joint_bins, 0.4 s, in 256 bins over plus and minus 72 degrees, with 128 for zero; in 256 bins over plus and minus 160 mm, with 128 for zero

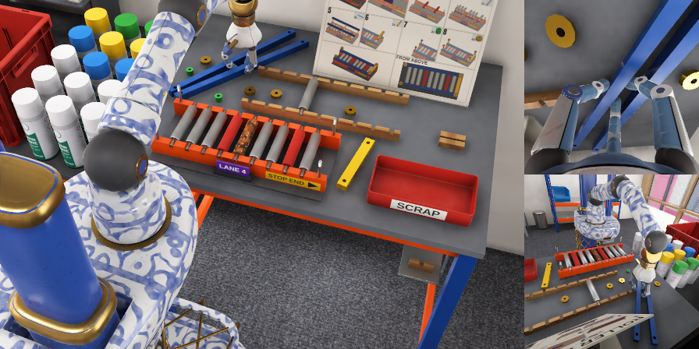R joints -3 66 -5 50 5 64 -55, 685 16 18, -1 0 -100, 58 81 -1, 30, tips 0 -12 147, 21 19 148, -20 20 147. Torso joints 539. Base. Camera -529 -518 1077, 61 25 -75, 36 -93 -1

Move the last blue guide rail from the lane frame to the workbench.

128 128 128 127 128 128 128 80 128 119 127 136 129 128 120 129 128 128 128 128 128
